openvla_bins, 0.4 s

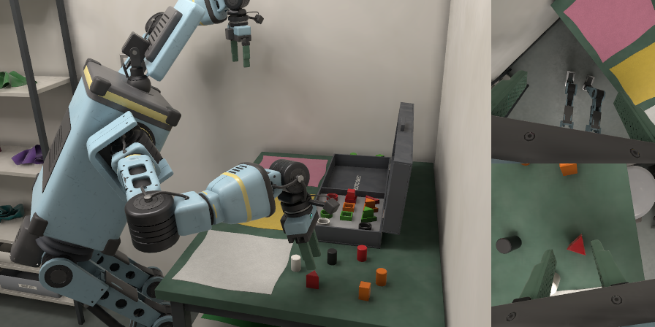R 155 217 1160, 29 91 28, -32 38 -87, 45. L -17 -358 1757, 5 92 38, 34 34 -88, 110. Base. Camera 718, -5 -93 -37

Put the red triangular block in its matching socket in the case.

130 142 133 128 128 128 105 128 128 128 128 128 128 255 128 128 128
